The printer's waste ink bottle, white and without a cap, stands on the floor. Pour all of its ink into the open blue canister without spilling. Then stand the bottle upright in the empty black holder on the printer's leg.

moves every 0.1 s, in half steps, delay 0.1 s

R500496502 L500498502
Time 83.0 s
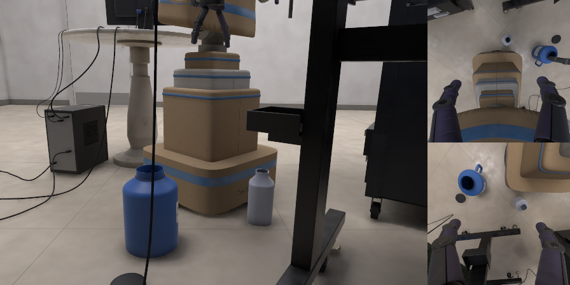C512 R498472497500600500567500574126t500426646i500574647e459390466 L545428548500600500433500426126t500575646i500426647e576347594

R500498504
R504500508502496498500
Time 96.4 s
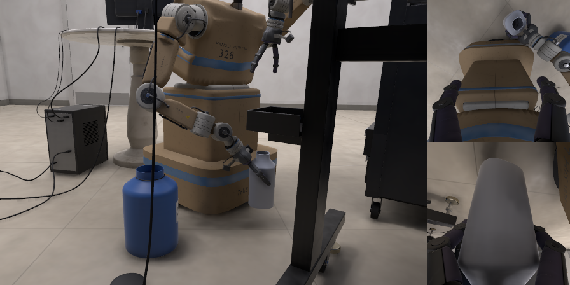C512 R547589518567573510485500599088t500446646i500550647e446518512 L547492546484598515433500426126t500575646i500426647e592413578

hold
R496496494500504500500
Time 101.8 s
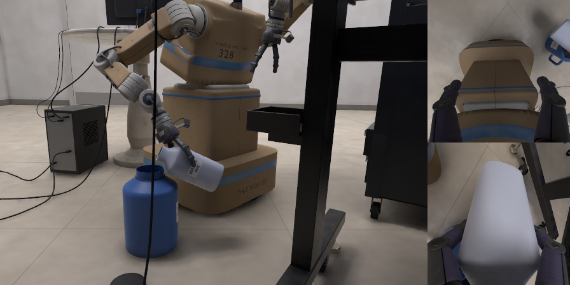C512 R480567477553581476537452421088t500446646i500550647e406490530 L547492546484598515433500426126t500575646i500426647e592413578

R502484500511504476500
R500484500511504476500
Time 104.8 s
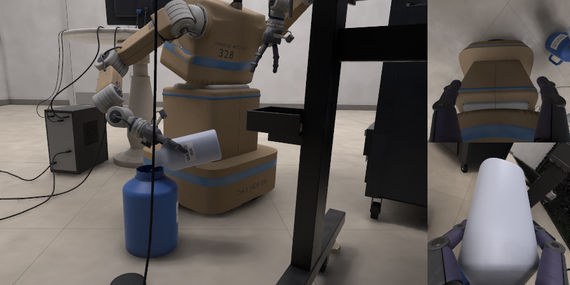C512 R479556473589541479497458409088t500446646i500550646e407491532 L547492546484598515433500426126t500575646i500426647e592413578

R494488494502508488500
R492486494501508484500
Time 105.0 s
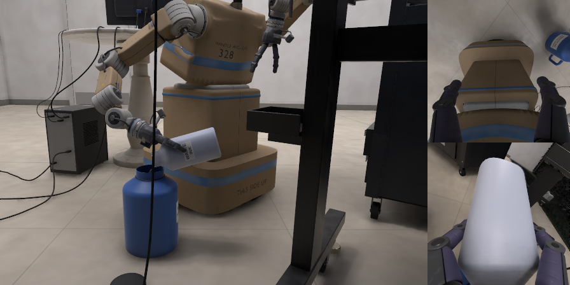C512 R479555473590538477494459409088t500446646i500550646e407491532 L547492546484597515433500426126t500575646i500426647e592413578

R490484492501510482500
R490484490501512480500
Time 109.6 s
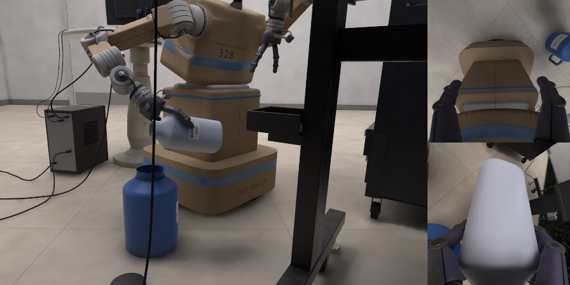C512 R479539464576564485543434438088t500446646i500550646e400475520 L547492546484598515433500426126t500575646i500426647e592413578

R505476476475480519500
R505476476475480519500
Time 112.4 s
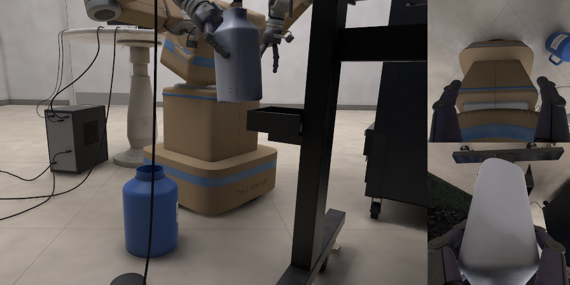C512 R518485429561566455559499580088t500446646i500550646e424447472 L547492546484598515433500426126t500575646i500426647e592413578

R580494487492494488500e545492472
R556496492494496490500e533498481
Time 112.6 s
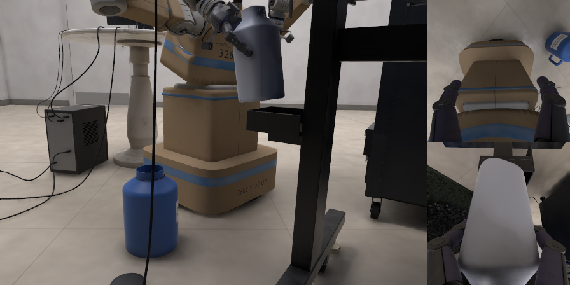C512 R528484427566561456556500583088t500446646i500550646e429445468 L547492546484598515432500426126t500575646i500426647e592413578

R532496497496498494500e520500489
R514494499e510502494
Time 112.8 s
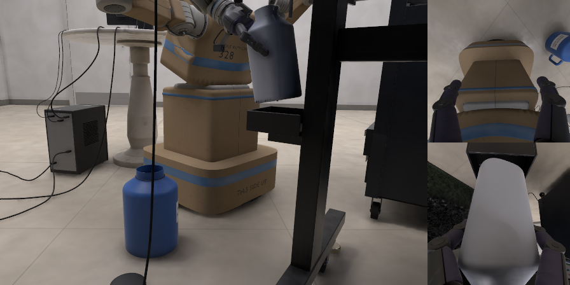C512 R535484425568558456555500584088t500446646i500550646e433445466 L547492546484597515432500426126t500575646i500426647e592413578

hold
R500498502500500498500
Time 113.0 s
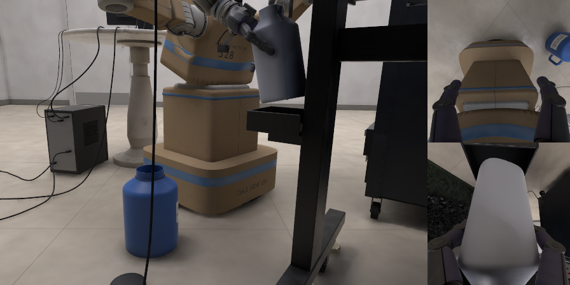C512 R537484425569557455554500584088t500446646i500550646e434444465 L547491546484598515433500426126t500575646i500426647e592413578

hold
hold
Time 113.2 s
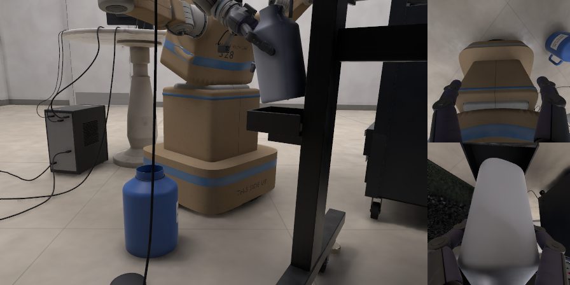C512 R537484425569557455554500584087t500446646i500550646e434445465 L547492546484598515433500426126t500575646i500426647e592413578

hold
hold
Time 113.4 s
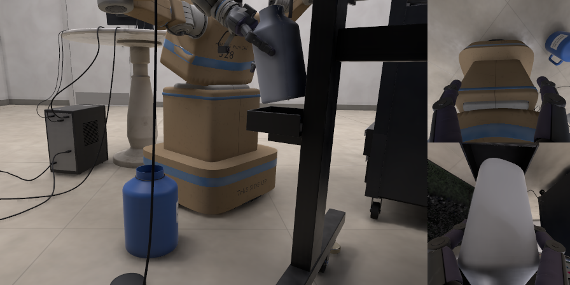C512 R537484425569556455554500584087t500446646i500550646e434445465 L547492546484597515433500426126t500575646i500426647e592413578

R498494504
hold
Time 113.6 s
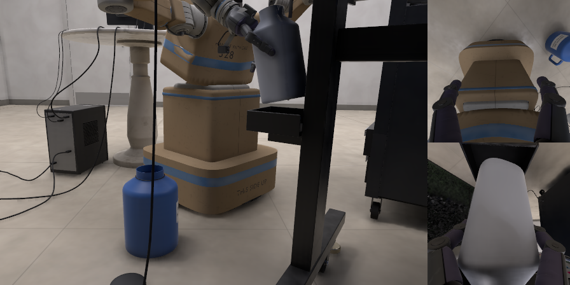C512 R537484425569556455554500584087t500446646i500550646e434445465 L547492546484597515433500426126t500575646i500426647e592413578

hold
hold
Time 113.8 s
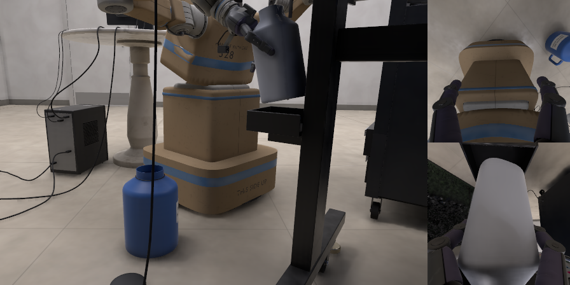C512 R537484425569556455554500584087t500446646i500550646e434445466 L547492546484597515433500426126t500575646i500426647e592413578

hold
hold
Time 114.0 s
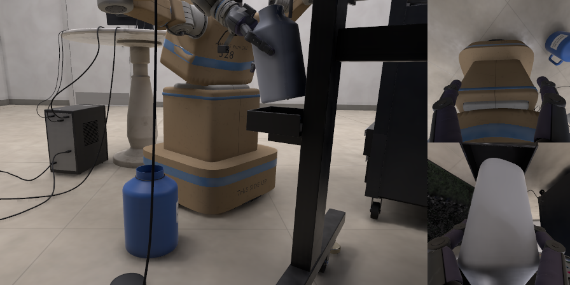C512 R537484425569556455554500584087t500446646i500550646e434445466 L547492546484598515433500426126t500575646i500426647e592413578

hold
hold
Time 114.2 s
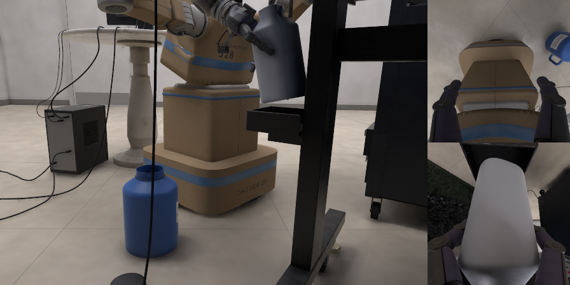C512 R537484425569556455554500584087t500446646i500550646e434445466 L547492546484598515433500426126t500575646i500426647e592413578

hold
hold
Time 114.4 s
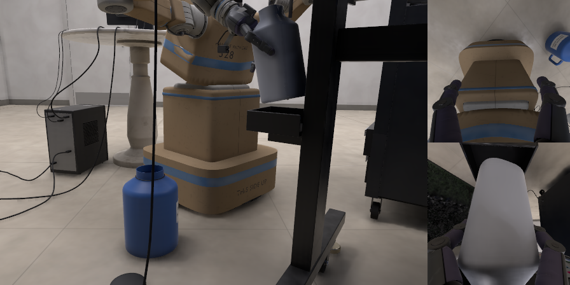C512 R537484425569556455554500584087t500446646i500550646e434445466 L547492546484598515433500426126t500575646i500426647e592413578

hold
R500498502
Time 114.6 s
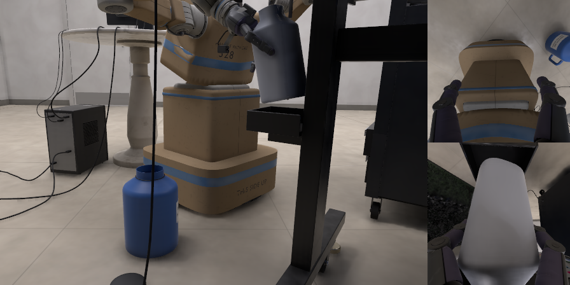C512 R537484425569556455554500584087t500446646i500550646e434445466 L547492546484598515433500426126t500575646i500426647e592413578

R500504498
R498514496498500498500
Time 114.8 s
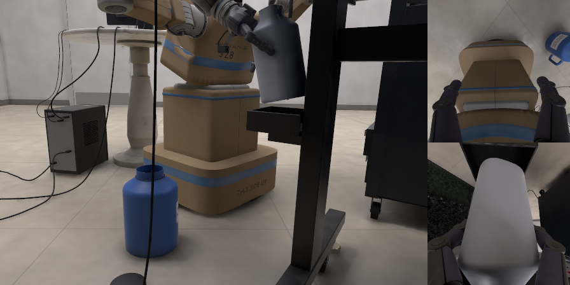C512 R537484425569556455554500584087t500446646i500550646e434445466 L547492546484598515433500426126t500575646i500426647e592413578

R498524496
R500530498
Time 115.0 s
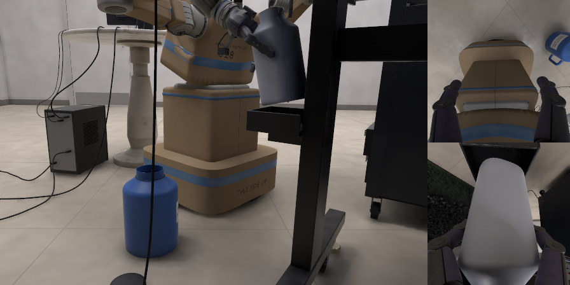C512 R537486425570556455554500584087t500446646i500550646e433446466 L547492546484598515433500426126t500575646i500426647e592413578

R504528498502500504500e512494494 Le498502498
R506522498504500508500e524484489
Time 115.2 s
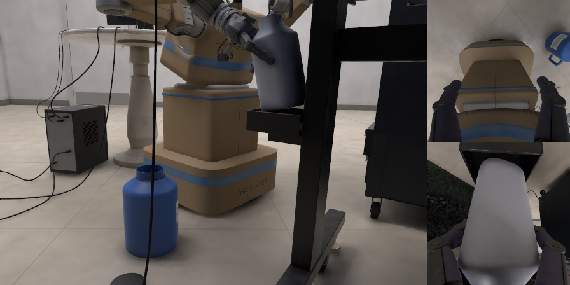C512 R537490424570556455554500584087t500446646i500550646e433447466 L547492546484598515433500426126t500575646i500426647e592413578

R512514496506500512500
R516512491511500516500
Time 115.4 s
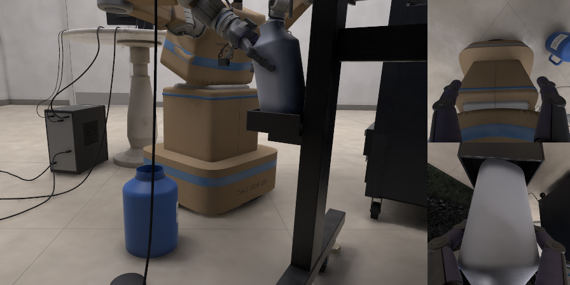C512 R537493424568558456554500584087t500446646i500550646e435445465 L547492546484598515433500426126t500575646i500426647e592413578

R518510491513500520500
R516508491511502520500
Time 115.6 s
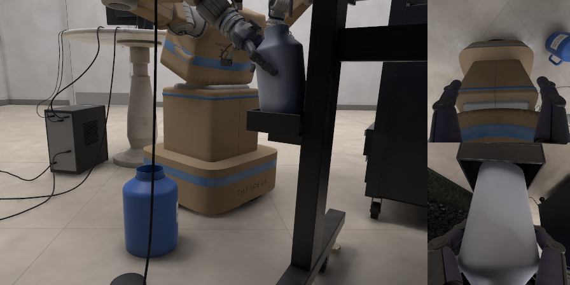C512 R539495423565563458554500584087t500446646i500550646e440443463 L547492546484598515433500426126t500575646i500426647e592413578

R512506494509502516500
R508506496506500512500
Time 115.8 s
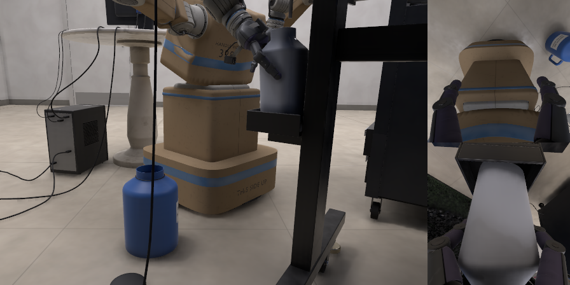C512 R541496421560570461554500584087t500446646i500550646e445440461 L547492546484598515432500426126t500575646i500426647e592413578

R504504500
hold
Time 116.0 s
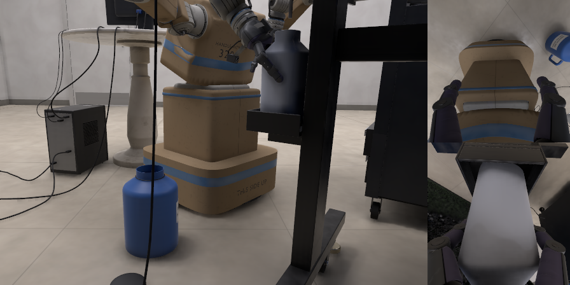C512 R542497421557573463554500584087t500446646i500550646e449438460 L547492546484598515433500426126t500575646i500426647e592413578

R500498502
hold
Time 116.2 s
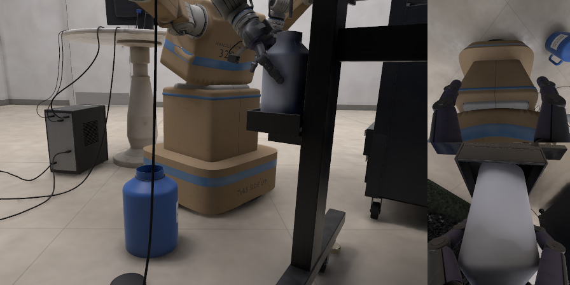C512 R542498421557574463554500584087t500446646i500550646e449438460 L547492546484598515433500426126t500575646i500426647e592413578

hold
Rt500524499i500463495
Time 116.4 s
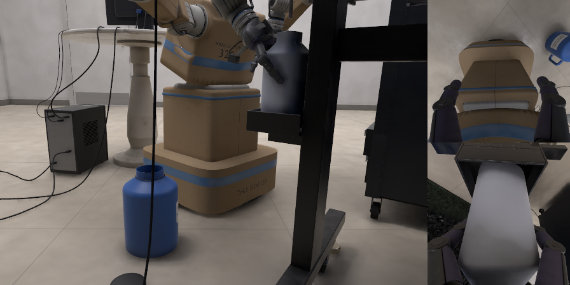C512 R542498421557574463554500584087t500446646i500550646e450438460 L547492546484598515433500426126t500575646i500426647e592413578

Rt500508500i500487500
Rt500499500i500501500
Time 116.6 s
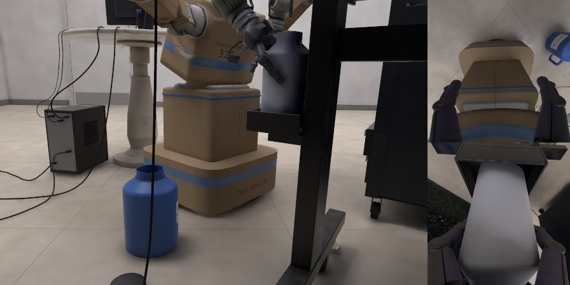C512 R542498421557574463554500584088t500446646i500550647e450438460 L547492546484598515433500426126t500575646i500426647e592413578

Rt500497500i500503500
Rt500496500i500504500
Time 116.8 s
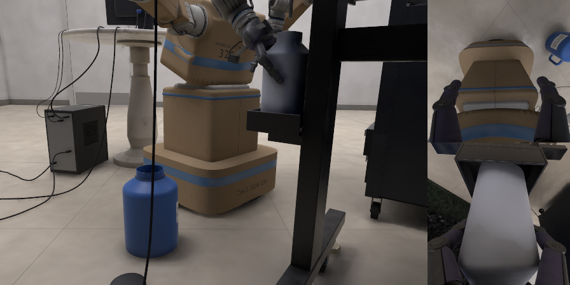C512 R542498421557574463554500584090t500444646i500551646e450438460 L547492546484597515433500426126t500575646i500426647e592413578

Rt500487500i500514500
Rt500490500
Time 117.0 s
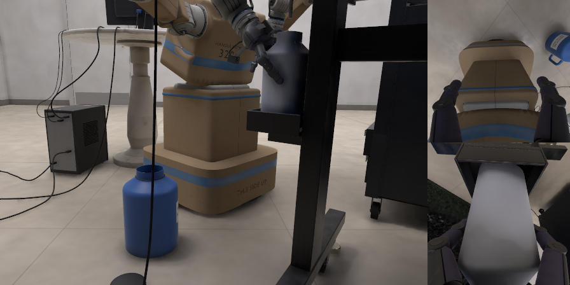C512 R542498421556574463554500584095t500442646i500553647e450438460 L547492546484597515433500426126t500575646i500426647e592413578

Rt500495500i500509500
Rt500501500i500502500
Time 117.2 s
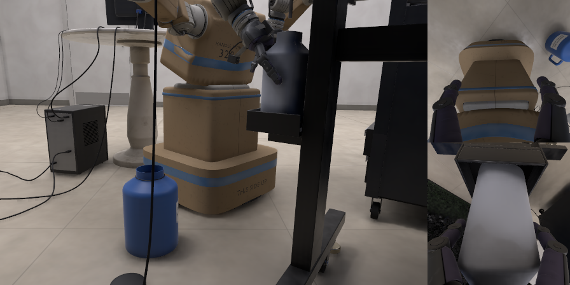C512 R542498421556574463554500584114t500433646i500563647e450438460 L547492546484597515433500426126t500575646i500426647e592413578

hold
R498496504t500497500i500504500
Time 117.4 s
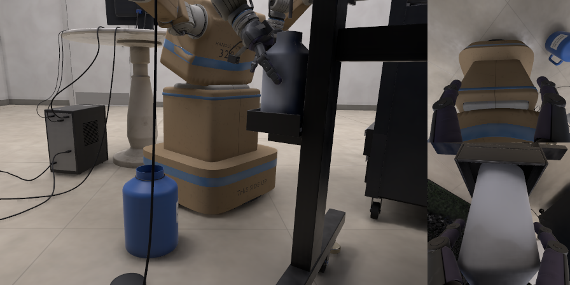C512 R542498421556574463554500584116t500433646i500566647e450438460 L547492546484598515433500426126t500575646i500426647e592413578

R488492508t500492500i500508500
R477488517
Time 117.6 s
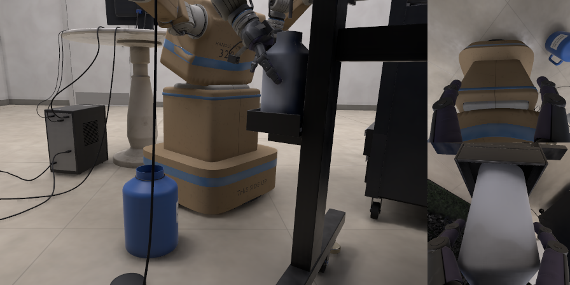C512 R542498421557574463554500584117t500433646i500566647e449438460 L547492546484598515433500426126t500575646i500426647e592413578

R463484525i500504500
R451480534
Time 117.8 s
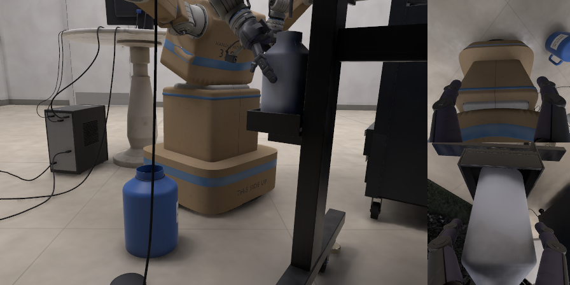C512 R539497422557574463554500584126t500427646i500573647e447438461 L547492546484597515433500426126t500575646i500426647e592413578

R440478540
R434476545
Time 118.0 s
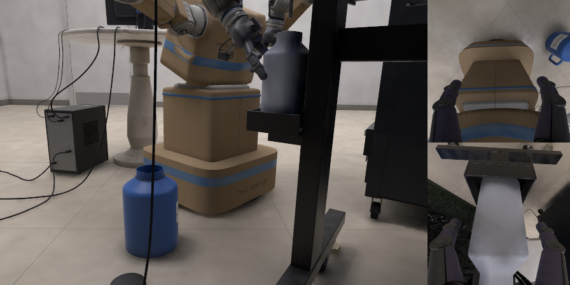C512 R534495426557574463554500584126t500426646i500574647e441439463 L547492546484597515433500426126t500575646i500426647e592413578

R434476545
R442476540
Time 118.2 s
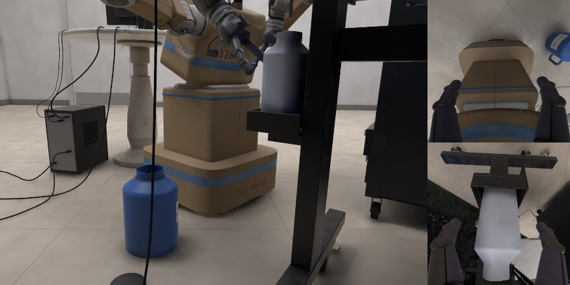C512 R527493430557573463554501584126t500426646i500574647e434441466 L547492546484597515433500426126t500575646i500426647e592413578

R459484528
R477490517
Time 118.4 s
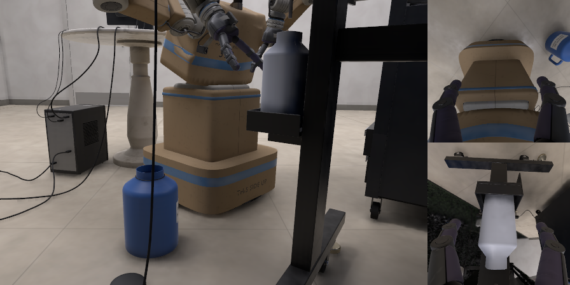C512 R521491435557573463554501584126t500426646i500574647e428444469 L547492546484597515433500426126t500575646i500426647e592413578

R490494508
hold
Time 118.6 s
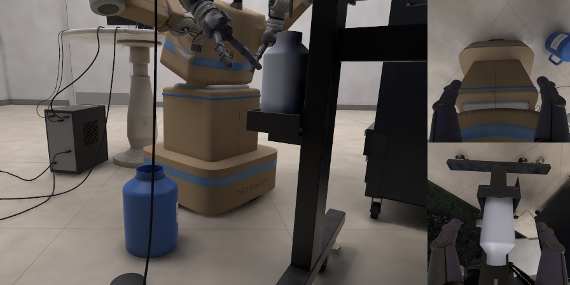C512 R518490436557573463554500584126t500426646i500574647e426445470 L547492546484597515433500426126t500575646i500426647e592413578

hold
hold
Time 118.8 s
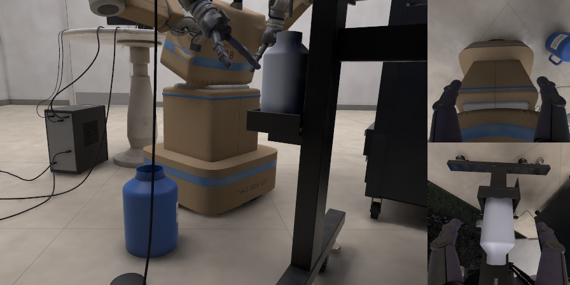C512 R518490437557574463554500584126t500426646i500574647e426445470 L547492546484597515433500426126t500575646i500426647e592413578

hold
hold
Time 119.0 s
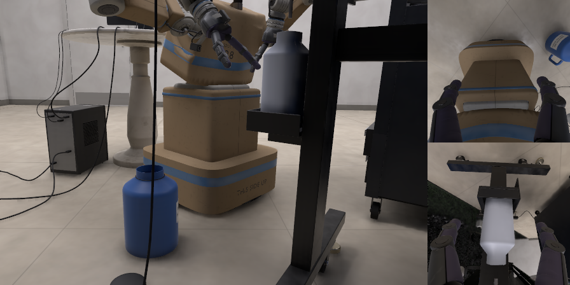C512 R518490437557574463554500584126t500426646i500574647e426445470 L547492546484597515433500426126t500575646i500426647e592413578

hold
hold
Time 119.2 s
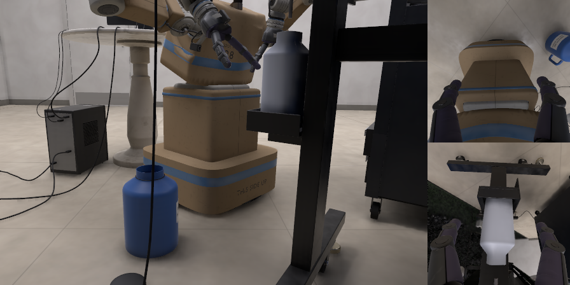C512 R518490437557574463554500584126t500426646i500574647e426445470 L547492546484598515432500426126t500575646i500426647e592413578

hold
hold
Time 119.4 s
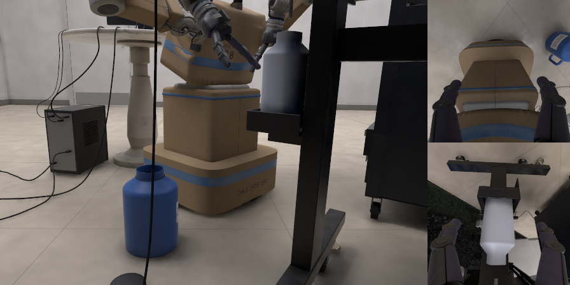C512 R518490437557574463554500584126t500426646i500574647e426445470 L547492546484598515432500426126t500575646i500426647e592413578

hold
hold
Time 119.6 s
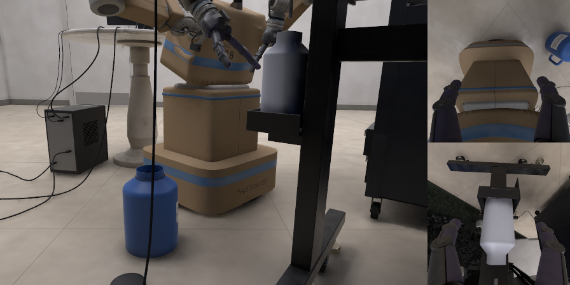C512 R518490437557574463554500584126t500426646i500574647e426445470 L547492546484598515432500426126t500575646i500426647e592413578

hold
hold
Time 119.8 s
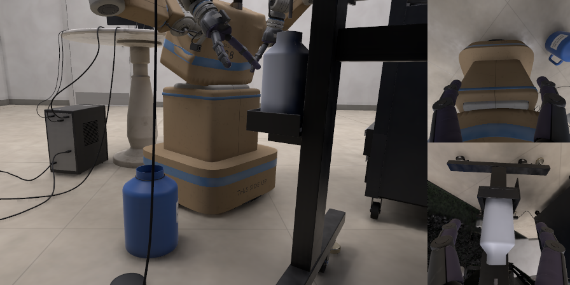C512 R518490437557574463554500584126t500426646i500574647e426445470 L547492546484598515432500426126t500575646i500426647e592413578

hold
hold
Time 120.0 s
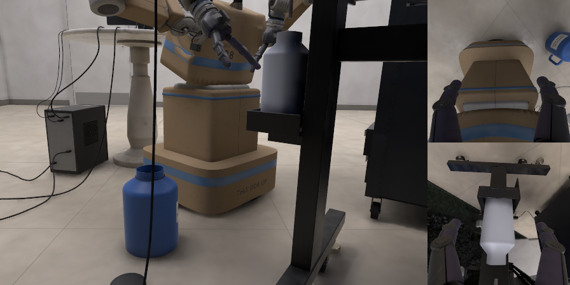C512 R518490437557574463554500584126t500426646i500574647e426445470 L547492546484598515432500426126t500575646i500426647e592413578

done
